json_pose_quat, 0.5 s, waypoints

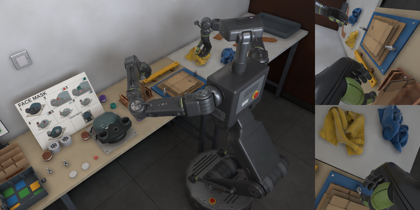R 500 -256 171, 11 61 -79, -14 -77 -62, 16, tips 15 31 125, 21 62 126, 4 62 125, -12 63 122, -28 65 109. L 559 192 175, 42 1 -91, 14 99 8, 28, tips 15 -25 125, 21 -68 125, 4 -68 126, -12 -68 122, -27 -70 109. Base. Camera -506 902 1128, 58 -44 -69, -65 -76 -7
{"right": {"position": [0.500, -0.256, 0.171], "rotation": [0.324, -0.942, 0.086, -0.028], "gripper": 0.016, "thumb": [0.015, 0.031, 0.125], "index": [0.021, 0.062, 0.126], "middle": [0.004, 0.062, 0.125], "ring": [-0.012, 0.063, 0.122], "little": [-0.028, 0.065, 0.109]}, "left": {"position": [0.559, 0.192, 0.175], "rotation": [0.216, 0.077, 0.973, 0.024], "gripper": 0.028, "thumb": [0.015, -0.025, 0.125], "index": [0.021, -0.068, 0.125], "middle": [0.004, -0.068, 0.126], "ring": [-0.012, -0.068, 0.122], "little": [-0.027, -0.070, 0.109]}, "base": [0.000, 0.000, 0.000]}

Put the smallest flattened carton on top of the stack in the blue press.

{"right": {"thumb": [0.015, 0.031, 0.124], "index": [0.021, 0.062, 0.125]}, "left": {"position": [0.578, 0.217, 0.183], "rotation": [0.187, 0.005, 0.982, -0.002], "thumb": [0.015, -0.026, 0.125]}}
